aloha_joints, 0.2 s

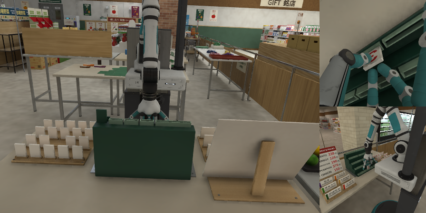R joints -5 23 135 0 22 4, 423 35 71, 0 0 -100, 100 1 0, 17, tips 0 -17 146, 105 -34 136, 10 14 146, -10 13 146, -108 -35 133. Torso joints 714. Base. Camera 1388 75 531, -94 1 -34, -1 100 4
[-0.092, 0.396, 2.353, 0.008, 0.392, 0.075, 0.11, 0.000, -0.017, 0.146, 0.105, -0.034, 0.136, 0.010, 0.014, 0.146, -0.010, 0.013, 0.146, -0.108, -0.035, 0.133, 0.714, 0.000, 0.000, 0.000]

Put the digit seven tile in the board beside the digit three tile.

[-0.043, 0.319, 2.360, 0.007, 0.465, 0.028, 0.12, 0.000, -0.017, 0.147, 0.112, -0.036, 0.130, 0.010, 0.013, 0.146, -0.010, 0.013, 0.146, -0.113, -0.036, 0.129, 0.714, 0.000, 0.000, 0.000]
